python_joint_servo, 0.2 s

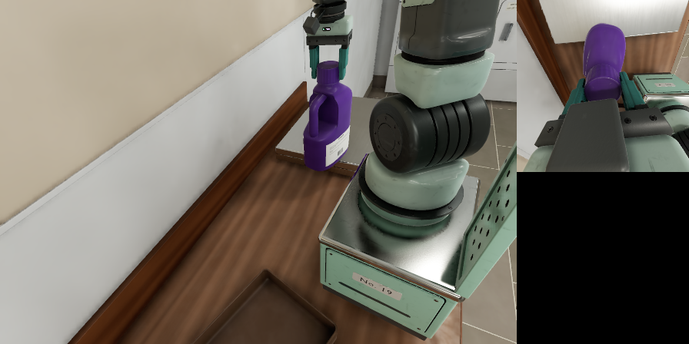R joints 44 3 1 124 0 52 38, 247 -261 352, 0 0 -100, -99 -16 0, 57. Camera -21 380 629, 50 -58 -64, -82 -55 -15
arm.servo_j([0.771, 0.058, 0.020, 2.169, -0.001, 0.915, 0.664])
arm.gripper.move(0.057)

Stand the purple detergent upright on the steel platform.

arm.servo_j([0.835, 0.108, -0.052, 2.089, 0.007, 0.944, 0.680])
arm.gripper.move(0.048)
